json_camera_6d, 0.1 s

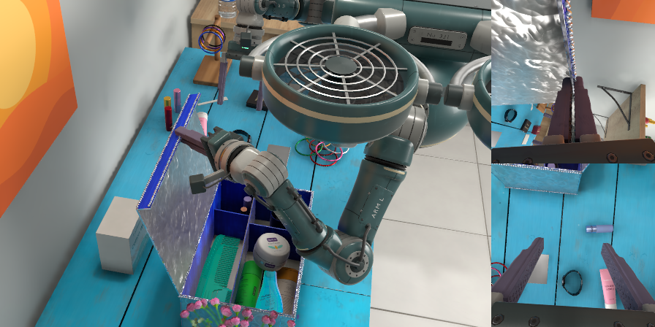R -13 -142 1434, -13 95 29, -98 -16 12, 80. L -115 -53 1140, -64 -30 71, -28 -76 -58, 3. Camera 1041, 4 -76 -65
{"right": {"position": [-0.013, -0.142, 1.434], "rotation": [-0.159, 0.266, -0.951, -0.979, -0.165, 0.118], "gripper": 0.080}, "left": {"position": [-0.115, -0.053, 1.140], "rotation": [-0.715, 0.573, -0.400, -0.283, -0.761, -0.584], "gripper": 0.003}}

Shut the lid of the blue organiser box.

{"right": {"position": [-0.013, -0.141, 1.434], "rotation": [-0.160, 0.266, -0.951, -0.979, -0.166, 0.118], "gripper": 0.080}, "left": {"position": [-0.085, -0.047, 1.135], "rotation": [-0.759, 0.503, -0.414, -0.179, -0.772, -0.610], "gripper": 0.005}}
